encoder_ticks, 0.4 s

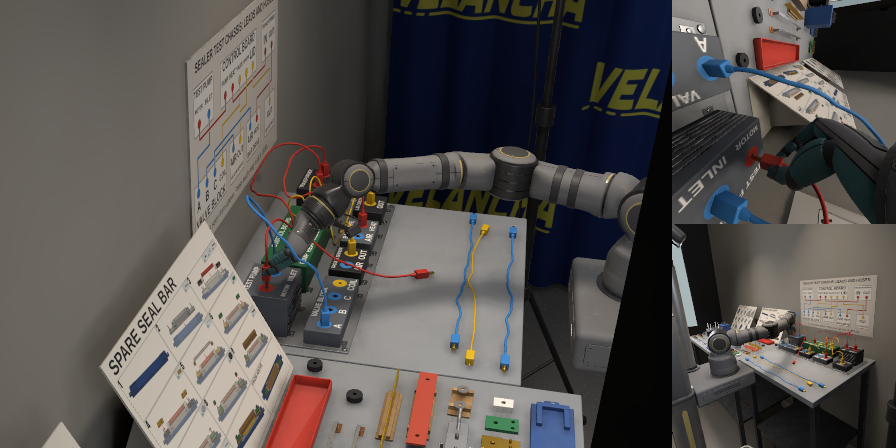R joints 22 88 93 56 -73 40 -80, 715 181 125, 71 0 -71, 0 100 -1, 3, tips 13 28 104, 13 49 105, 5 38 53. Torso joints 575. Base. Camera 342 1654 969, 15 -88 -44, -98 -19 3
2302,3046,3101,2683,1222,2503,1140,3,13,28,104,13,49,105,5,38,53,575,0,0,2048

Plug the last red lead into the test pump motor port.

2303,3051,3098,2685,1221,2498,1138,0,14,50,95,17,26,95,5,38,52,575,0,0,2048
